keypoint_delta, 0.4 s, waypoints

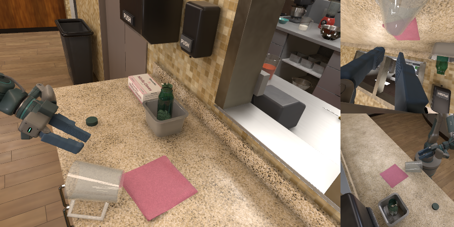R -203 459 504, 84 54 -2, 2 -1 100, 32. Camera 668, 5 57 82, 100 -9 0

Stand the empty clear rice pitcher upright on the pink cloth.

R402618548504490493515475491
